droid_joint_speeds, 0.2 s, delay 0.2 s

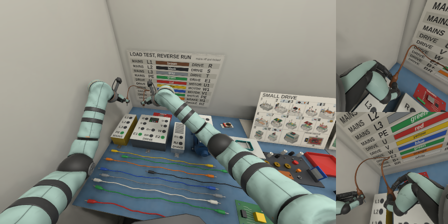R joints 64 12 -29 71 55 -75 128, 652 66 220, 18 88 -44, 77 -41 -49, 2, tips 15 29 90, 16 48 92, 5 39 52. L joints 58 13 3 73 47 -101 106, 687 153 211, 25 -67 -70, -69 -63 35, 2, tips 16 -28 90, 15 -48 92, 6 -38 53. Torso joints 267. Base. Head -7 36. Camera 135 -10 602, 74 -10 -66, -12 -99 1

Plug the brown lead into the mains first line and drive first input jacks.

[-0.33, -0.10, -0.24, -0.16, -1.46, 1.02, 0.01, 1.00, 0.004, 0.020, -0.013, 0.005, -0.015, -0.013, 0.000, 0.000, 0.000, -0.62, -0.05, -0.20, 0.00, -0.85, 1.95, -0.38, 1.00, 0.003, -0.018, -0.010, 0.005, 0.016, -0.015, 0.000, 0.000, 0.000, 0.000, 0.000, 0.000, 0.00, 0.00, 0.00]
